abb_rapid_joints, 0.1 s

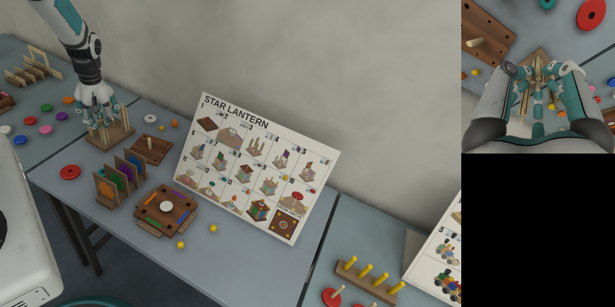R joints -54 45 99 0 36 -57, 387 443 116, 0 0 -100, -34 94 0, 32, tips 0 -23 147, 24 -8 146, 14 20 146, -14 20 146, -23 -8 146. Torso joints 784. Base. Camera 214 -346 755, 50 51 -70, 79 -59 13
MoveAbsJ [-53.5,44.9,99.0,0.0,35.6,-56.7], vmax, fine, tool0;
g_MoveTo 31.9;
Set_thumb [0.0,-23.1,146.9];
Set_index [23.6,-7.7,146.3];
Set_middle [14.3,19.8,146.4];
Set_ring [-14.2,19.8,146.5];
Set_little [-23.4,-7.5,146.4];
Set_torso [784.1];
Set_base [0.0,0.0,0.0];

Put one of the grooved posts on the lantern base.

MoveAbsJ [-53.6,45.3,98.9,0.0,35.3,-56.6], vmax, fine, tool0;
g_MoveTo 26.0;
Set_thumb [0.0,-22.1,146.9];
Set_index [22.6,-7.7,146.2];
Set_middle [14.3,18.8,146.4];
Set_ring [-14.2,18.8,146.5];
Set_little [-22.4,-7.5,146.4];
